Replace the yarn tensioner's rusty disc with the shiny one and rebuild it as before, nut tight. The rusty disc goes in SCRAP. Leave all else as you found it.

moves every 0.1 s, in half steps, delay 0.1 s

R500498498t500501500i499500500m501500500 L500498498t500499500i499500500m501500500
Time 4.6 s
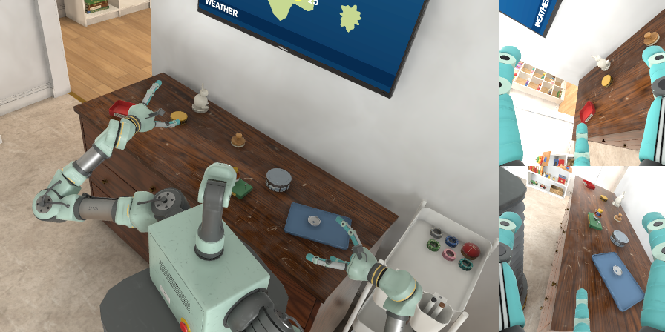C541 R591743453433523571574512566142t500418647i571541647m429541647e614779364 L451712564536514592581543461142t500582647i571459647m429459647e389748474

R505500495496504499500t500509500i492496500m508496500 L498496500496504503500t500491500i492505500m508505500
R513502492491510497500t500512500i490494500m510494500 L495496507491508510500t500488500i490506500m510506500
R522508488483520497500t500511500i491494500m509494500 L492494515485516517500t500489500i490506500m510506500
R532510484477528496500t500507499i491495499m509495499 L492494524480522524500t500492500i491505500m509505500
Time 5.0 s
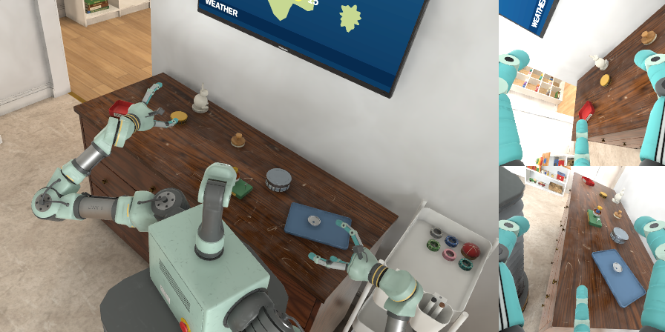C541 R592744453435525572576513564127t500429647i562536647m438536647e615779364 L451712565538517591579544458127t500572647i562464647m438464647e388747474

R540514483471534495500t500506500i491495500m509495500 L491494528474528527500t500494500i490506500m510505500
R542514483468536493500t500505500i491495500m509495500 L491492530472530529500t500495500i490505500m510505500
R542516483468538493500t500506500i490494500m510494500 L495492529472530529500t500495500i490505500m509506500e503414544
R540514483468538493500t500507500i490494500m510494500e512472474 L500494526472530529500t500493500i490506500m510506500e509418551
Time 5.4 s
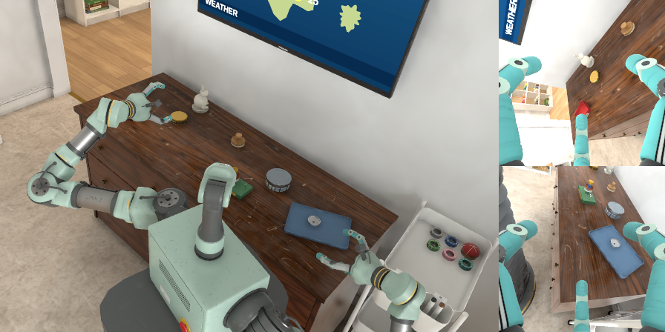C541 R598747451450539577586519546105t500436647i551530647m449530647e617774357 L450712570547536581565548441104t500563647i551471647m449470647e387734477

R540514483468538493500t500508500i490494500m510494500e518456475 L517500517472530529500t500492500i490506500m510506500
R538514485466538494500t500508500i490494500m510494500e521452480 L539508505470530529500t500492500i490506500m510506500
R540514485466538492500t500508500i490494500m510494500e525444482 L571518486472528529500t500492500i490506500m510506500
R538514485466538492500t500508500i490494500m510494500 L600526467476524524500t500492500i490506500m510506500
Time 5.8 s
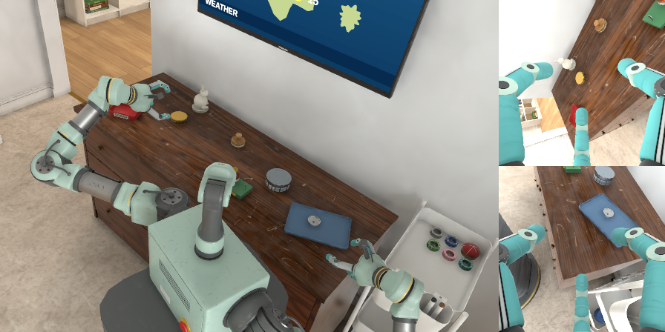C541 R605750449468555577595522523080t500446647i539522647m461522647e620767353 L453714572552556565546546424080t500554647i539477647m461478647e388721485

R540514485468538493500t500509500i489494500m511494500 L619532449483520519500t500492500i490506500m511506500
R538514485468538493500t500512500i489494500m511494500 L628534440486516515500t500489500i495503500m505503500
R538514485468538493500t500512500i490494500m510494500 L627536436490512512500t500488500i496503500m504503500
R538514485466538494500t500512500i495497500m505497500 L627536434491510510500t500487500e539484573
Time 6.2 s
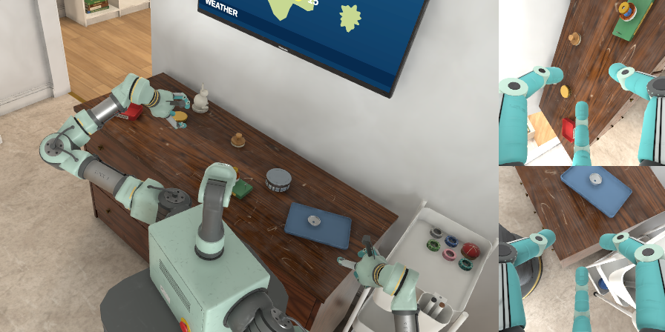C541 R612753447487569571598521498052t500459647i526515647m474515647e623759351 L472719565551568552531542415057t500542647i529483647m471483647e393713494

R538514485466538494500t500512500i497498500m503498500 L629536434491510508500t500496499i492505498m508504498
R538514487466538494500t500504499i494496498m506496498 L629536434491510508500t500486495i479512491m521511491
R538516487466538494500t500513495i481489491m519489491 L629534436491510508500t500497500i501499500m500499500
R540516487468536491500t500503499i497498499m503498499 L629536436491510510500m493496502
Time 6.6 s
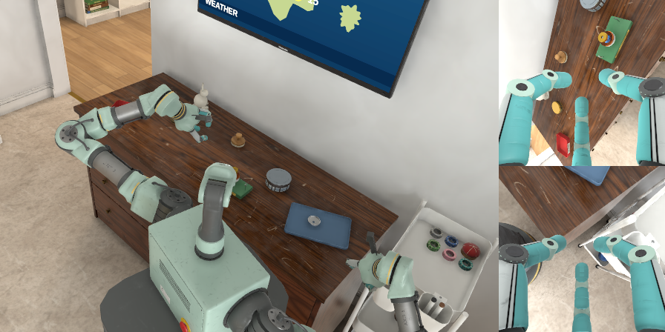C541 R619756444503582558596514474034t500471646i519511646m481511646e627750353 L493726554550573546525539411027t500528644i516491643m484490643e400710506

R534514488472532493500t500512496i489494494m511494494 L614530442493510507500e613532631
R529510489479526493500t500498502i510506504m490506504 L590524454495508505500e616556620
R521506492483520497500t500498503 L563516465494504503500
R515504493485516496500t500495503 L548514474496504503500
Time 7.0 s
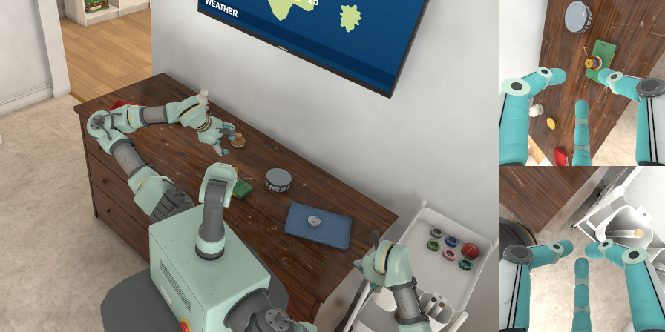C541 R626759442515589543590506456021t500478645i514508644m486508644e629742357 L511731546549577541519536409045t500531647i527485647m474485646e416712527

R513504494488514498500 L544514472494502503500e643606591
R517506493485516496500 L555518468494504503500e644580573
R527510491481522497500 L582522456493506505500e648540562
R531512489477526496500e508454523 L606528444493508507500e650504550
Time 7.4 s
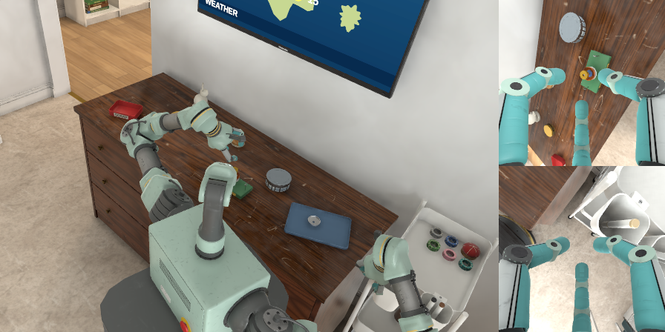C541 R628761441520592534586500448033t500475647i521512646m479512646e630738360 L519734542549579538517534407046t500531647i527485647m473484646e437728542

R531512489479526495500e506454521 L623532437493508509500e651478543
R525508490488536500500e504456513 L627534434493510509500e649470530
R513504494506568509500e503466508 L626534432491510510500e643470520
R506500497519586515500e502478500 L627534434491510510500e639468509
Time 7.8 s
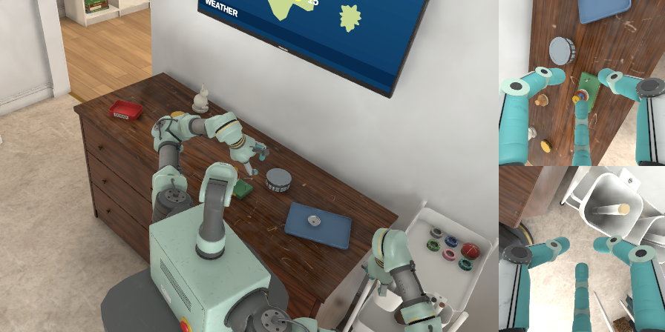C541 R633763440526595520576493435034t500475647i521512646m479512646e631731363 L539740532546583532510531405046t500531647i527484647m473484646e461728549

R500498498518572513500 L627536434491510510500e640470499
R500496498512540508500 L629536436491510510500
L629536434491510508500e637490483
R498498498 L629538434491510508500e636500475
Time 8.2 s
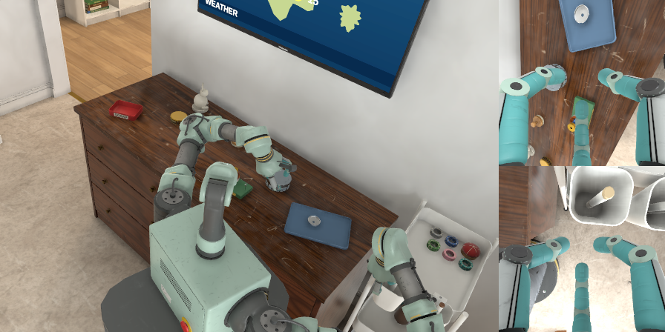C541 R634763440527595519547504412034t500475647i521512646m479512646e631728363 L560746521543587525504526404046t500531647i527484647m473484646e484722550

L627538434491510508500
L627536436491510508500
L627536436491510508500e624510453
L625536436491510508500e617510448
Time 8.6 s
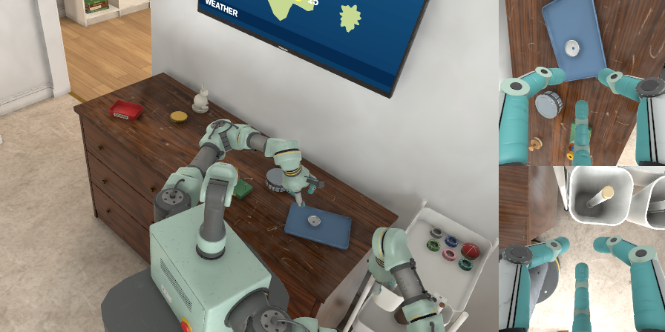C541 R634763440526595519547505412034t500475647i521512646m479512646e631728363 L581752511539590519497521402046t500531647i527484647m473484646e506722545

L623536437491508508500
L612532443491508508500
L592526454493506505500
L565518467496506503500
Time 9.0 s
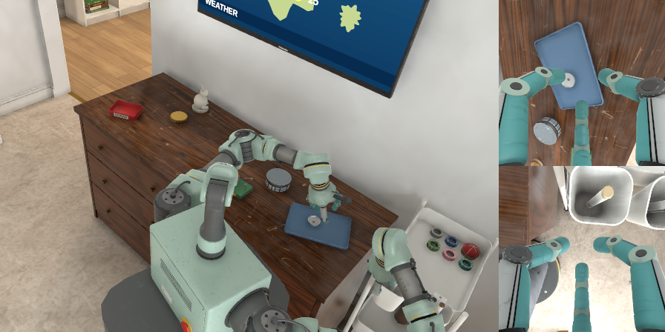C541 R634763440526595519547505412034t500475647i521512646m479512646e631728363 L601759501535593512492516402046t500531647i527484647m473484646e525723536

L535508482498504500500
hold
hold
hold
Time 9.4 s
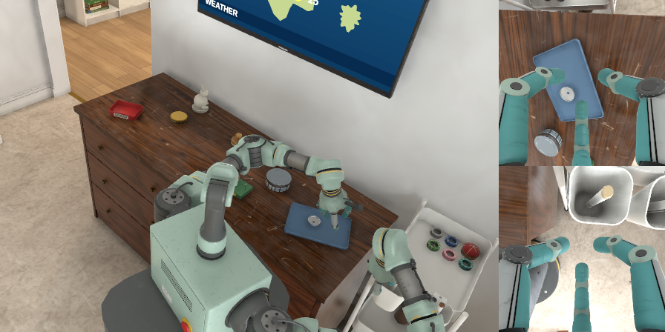C541 R634763439526595519547505412034t500475647i521512646m479512646e631728363 L607761498534593510489515402046t500531647i527484647m473484646e532724531

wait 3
L496496501
R496494499 L496494501
hold
L496494501
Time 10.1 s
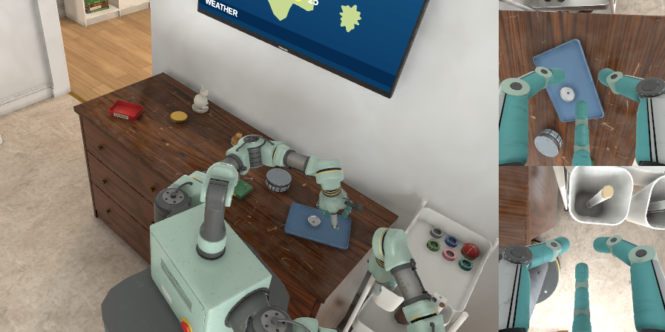C541 R634763439526595519547505412034t500475647i521512646m479512646e631728363 L607761498535593510489515402046t500531647i527484647m473484646e532724531

R496496501
hold
hold
B500502501
B499508503
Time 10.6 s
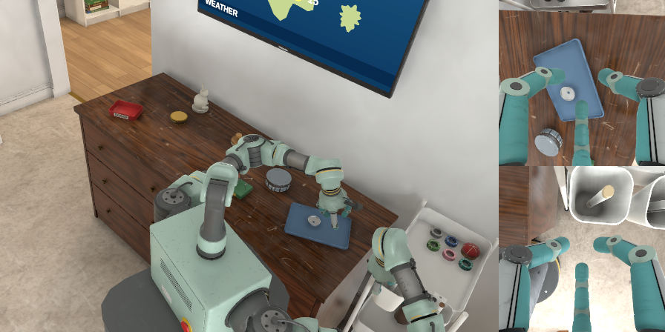C541 R634763440526595519547505412034t500475647i521512646m479512646e631728363 L607760498535593510489515402046t500531647i527484647m473484646e532724531

B498519507
B496531511
B495542515
L491498506 B493552519
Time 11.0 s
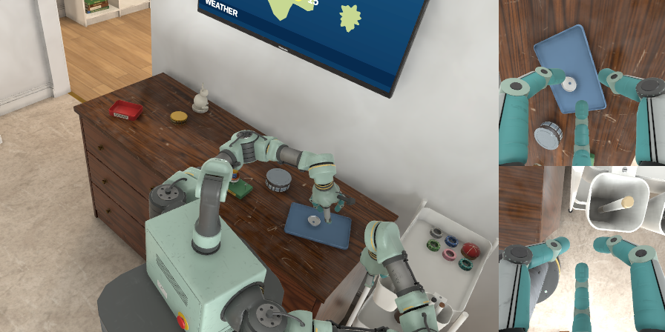C541 R628763448526595520549505413034t500475647i521512646m479512646e628728370 L600760506534593511491515402046t500531647i527484647m473484646e525724537

B492560522
B491566524
B490569525
B490572526
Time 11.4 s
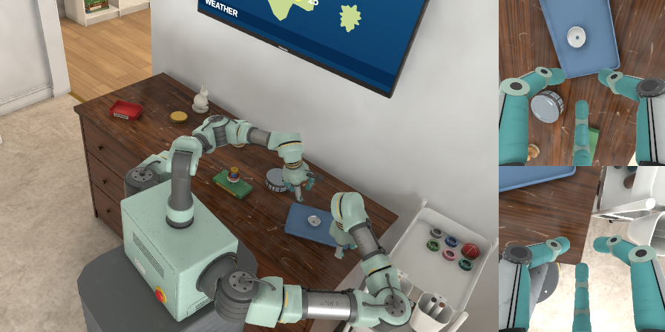C541 R607763474525595521554505416034t500475647i521512646m479512646e614728394 L576760530534593513497515401046t500531647i527484647m473484646e502724554

B490572527
B491570526
B491565524
B492559522
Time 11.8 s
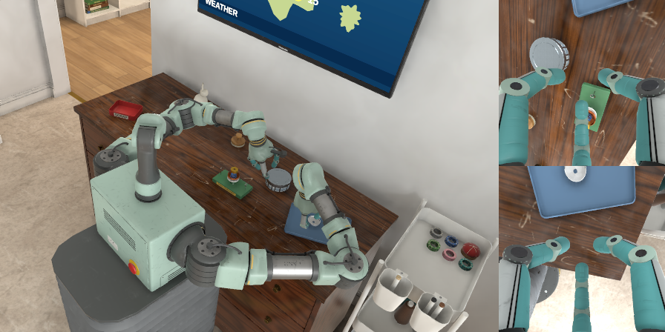C541 R582763502523595523560504420034t500475647i521512646m479512646e594728422 L547760555533593515505514401046t500531647i527484647m473484646e471724574

B493552519
B495542516
B496531511
B498519507
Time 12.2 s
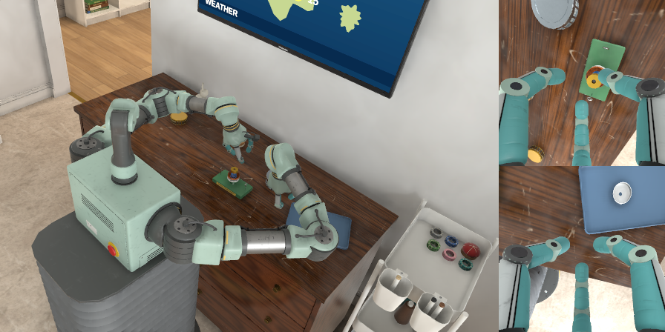C541 R563762520522595524564504423034t500475647i521512646m479512646e578728443 L525760572532593517510514401046t500531647i527484647m473484646e447724588

B499509503
hold
hold
hold
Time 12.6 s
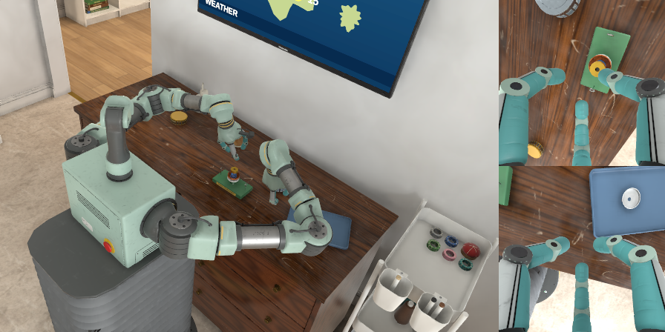C541 R561763523522595524565505424034t500475647i521512646m479512646e574728447 L522760574532593517510515402046t500531647i527484647m473484646e442724591

hold
hold
hold
hold
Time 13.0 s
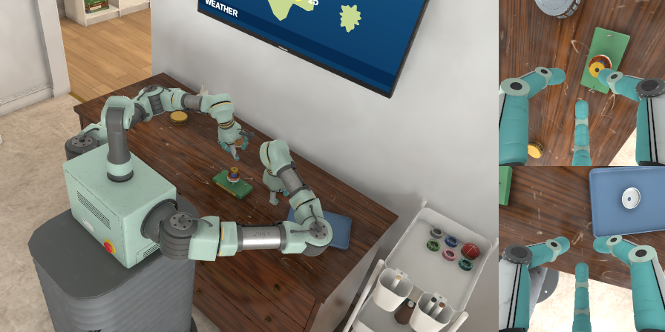C541 R560763523522595524565505424034t500475647i521512646m479512646e575728447 L522760574532593517510515402046t500531647i527484647m473484646e442724591

hold
L498504498497500507500
L498512500492500515500
L500524500486500527500
L500532500481500534500
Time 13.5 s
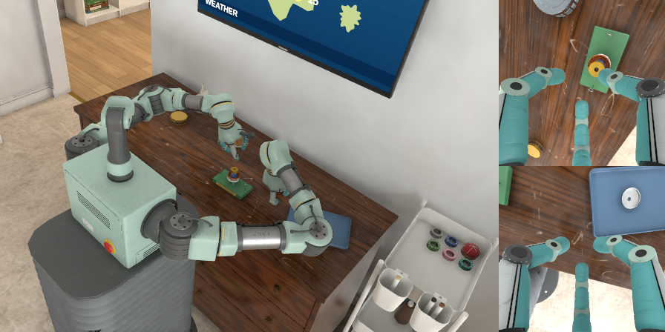C541 R560763523522595524565505424034t500475647i521512646m479512646e575728448 L522761574529594516510514401046t500531647i527484647m473484646e442724590

L502536498480500536500
L500538500480500536500
L500538500483500529500
L498538498488500522500
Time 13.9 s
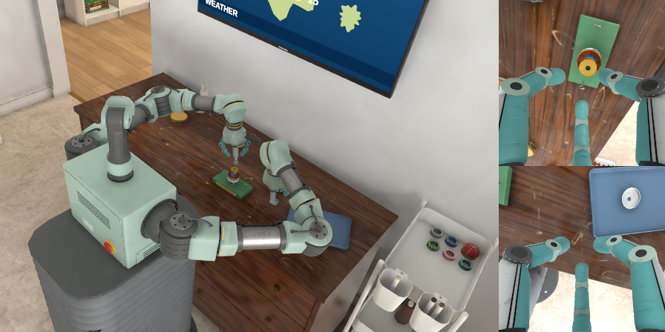C541 R561763523522595524565505424034t500475647i521512646m479512646e575728448 L522767574510599506508505400046t500531647i527484647m473484646e449722587

L498528498
hold
hold
hold
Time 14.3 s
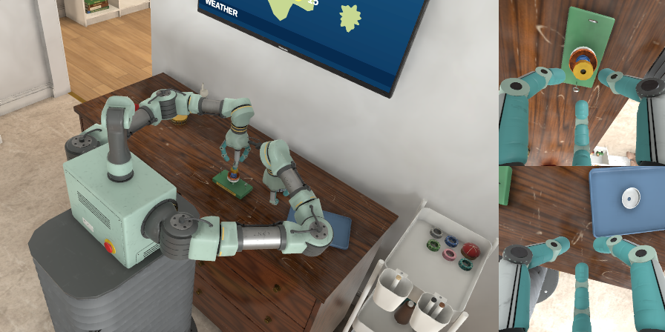C541 R561763523522595524565505424034t500475647i521512646m479512646e575728447 L522773574500600500508500400046t500531647i527484647m473484646e453723585

hold
L498498500500522500500
L498498500500546500500
L496496501500566500500e504490497
L498498498500570500500
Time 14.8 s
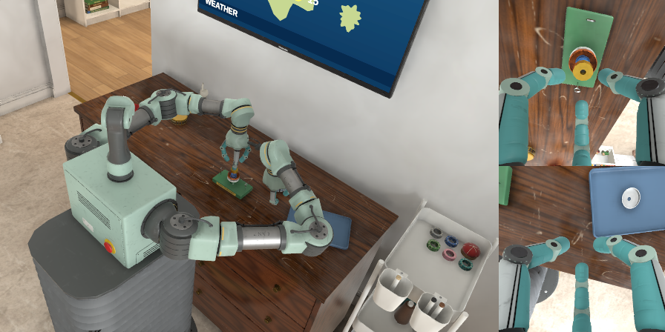C541 R560763523522595524565505424034t500475647i521512646m479512646e575728447 L522773574500600500499500400046t500531647i527484647m473484646e453722585

L499510496500552500500
L503522493
L505534493
L503540493
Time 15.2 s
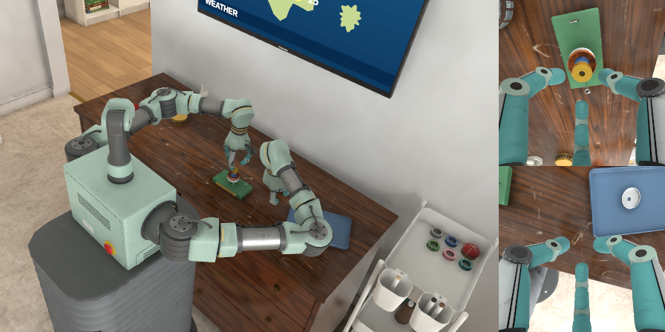C541 R560763523522595524565505424034t500475647i521512646m479512646e575728448 L522774573500600500467500405046t500531647i527484647m473484646e453722584

L501538496
L498532498
L496520499
hold
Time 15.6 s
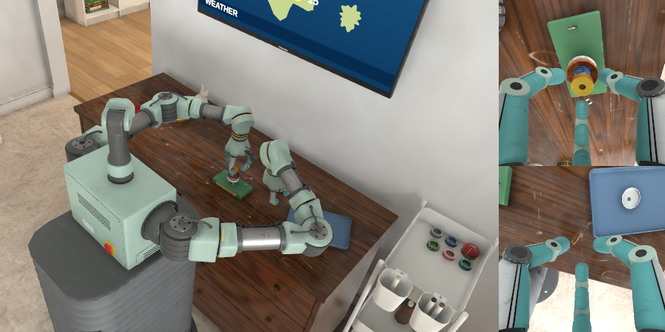C541 R561763523522595524565505424034t500475647i521512646m479512646e575728448 L523781573500600500467500406046t500531647i527484647m473484646e454726584

hold
hold
hold
Lt500494500i496502500m504502500
hold
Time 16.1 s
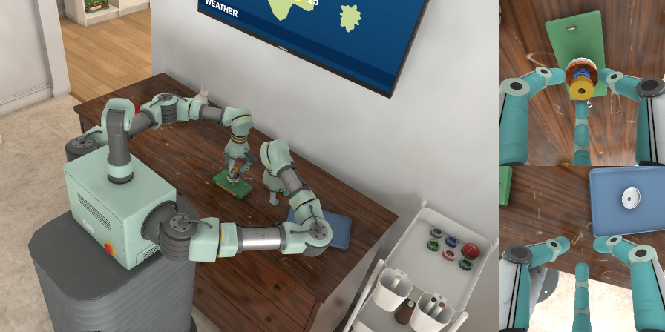C541 R560763523522595524565505424034t500475647i521512646m479512646e575728448 L523782573500600500467500406045t500531647i527485647m473484646e453727584

Lt500494500i496502500m504502500
Lt500494500i496503500m504502500
Lt500495500i496503500m504502500
Lt500494500i496503500m504503500
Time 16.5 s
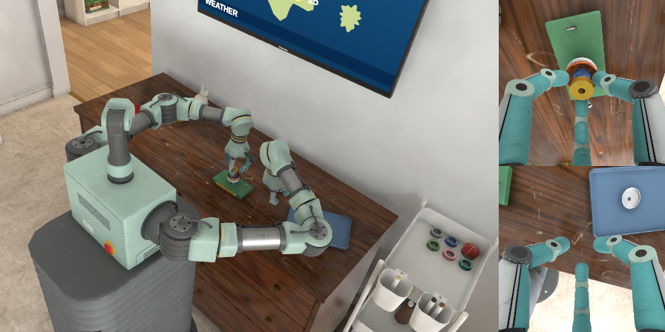C541 R560763523522595524565505424034t500475647i521512646m479512646e575728448 L523782573500600500467500406032t500522647i522488647m478487646e453727584

Lt500497500i495502500m504503500
Lt500500499i495502500m504503500
L498498500t500498499i499500500m500501500
Lt500492497i494504497m506504497
Lt500487495i488507493m512507493
Lt500484493i484509491m517509491
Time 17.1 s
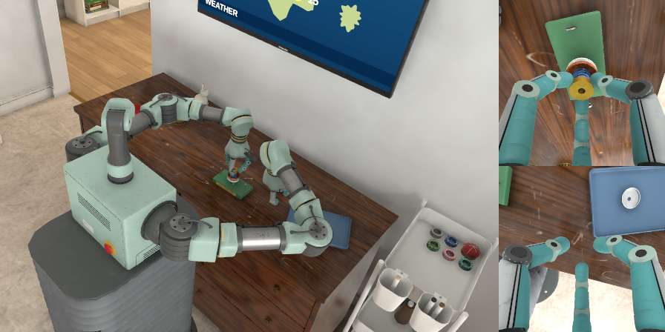C541 R560763523522595524565505424034t500475647i521512646m479512646e575728448 L523782572500600500467500406024t500519647i518490646m482489646e453727584

L498498500500488500500
L498496500500466500500
L498496500500444500500t500486494m515510492
L498496500500430500500
L498496500500414498500
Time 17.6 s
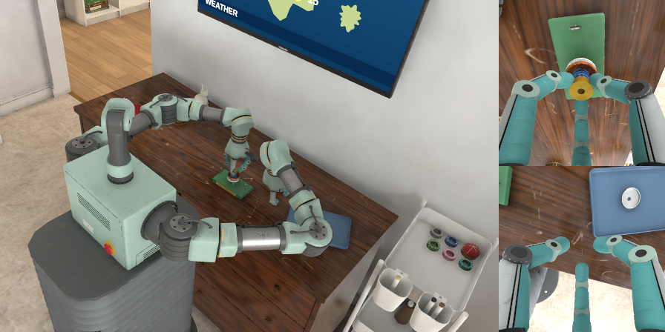C541 R560763523522595524565505424034t500475647i521512646m479512646e575728448 L523782572500600500480500402023t500519647i517490646m482489646e454728584

L498496500500390498500e507530495
L498496500500370500500
L496496501500356500500
L496498499500352500500
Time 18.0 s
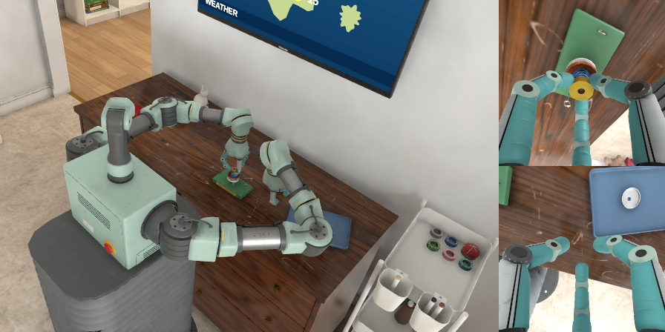C541 R560763523522595524565505424034t500475647i521512646m479512646e575728448 L523782572500600500535500406023t500519647i517490646m482489646e454731584

L496496499502350500500e504512497
L496496499500350500500
L496496499500350500500t500488494i487507493m512509493e506496499
L496496499500350500500t500490496i489506495m510508495e506498497
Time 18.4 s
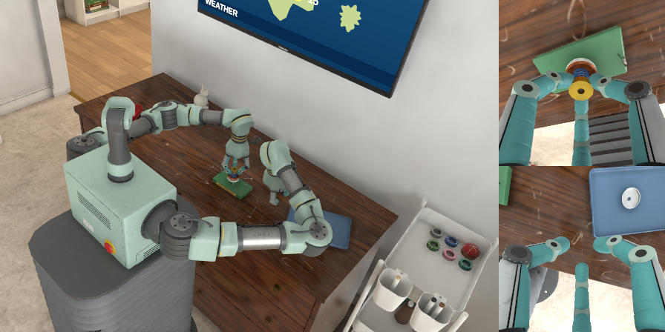C541 R561763523522595524565505424034t500475647i521512646m479512646e575728448 L523782573500600500593500462023t500519647i518490646m482489646e454734583

L496496499500348500500t500489495i487507494m511509494e502494500
L496496499500348500500t500487494i485508492m513509493
L498498498500350500500t500486493i484509491m514510492e506498497
L497496496500350500500
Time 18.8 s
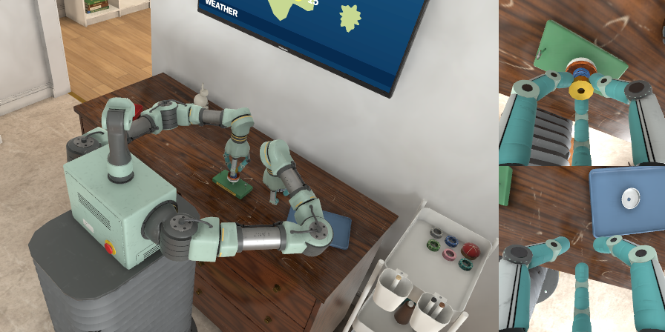C541 R560763523522595524565505424034t500475647i521512646m479512646e575729448 L523782573501600500590499544024t500519647i518491646m482489646e454734584

L497496496500350500500i484508492e504494497
L497496496500350500500t500486494
L497496496500350500500e504496497
L497496496500350500500
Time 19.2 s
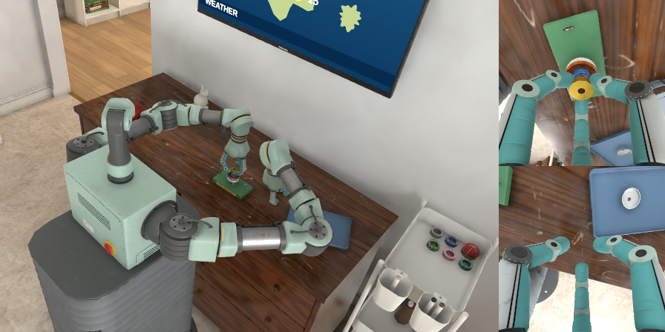C541 R560763523522595524565505424034t500475647i521512646m479512646e575728448 L523782573500600500527500596023t500519647i518491646m483490646e454734583

L497496496500350500500e504498497
L498496498500350500500e504498497
L500496498500350500500e502494498
L500496498500350498500
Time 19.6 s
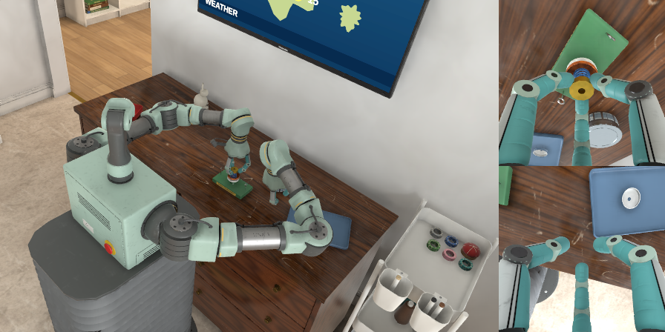C541 R560763523522595524565505424034t500475647i521512646m479512646e575728448 L523782573500600500447500585023t500519647i517491646m482490646e454734583

L500496498500350498500
L500496498500374498500
L500496498500418500500
hold
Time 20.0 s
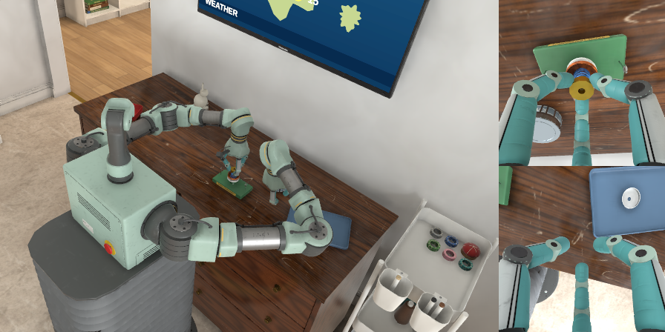C541 R560763523522595524565505424034t500475647i521512646m479512646e575728448 L523782573500600500402500519023t500519647i517491646m482490646e454736583

hold
hold
hold
Lt500489495i489506494m511507494
